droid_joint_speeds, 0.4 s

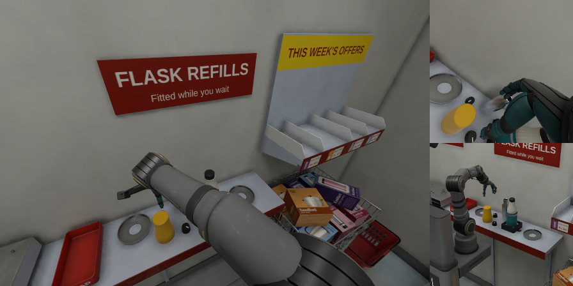R joints 0 -14 21 115 -19 48 42, 423 115 220, -1 0 -100, 98 -19 -1, 71, tips 13 -2 104, 18 81 106, 3 81 106. Torso joints 520. Base. Camera 19 120 653, 76 -37 -54, -44 -90 0

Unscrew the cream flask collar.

[0.37, 0.43, 0.05, -0.54, -0.48, 0.99, 1.29, 0.12, 0.000, 0.000, 0.000, 0.000, 0.000, 0.000, 0.000, 0.000, 0.000, 0.000, 0.000, 0.000, 0.000]
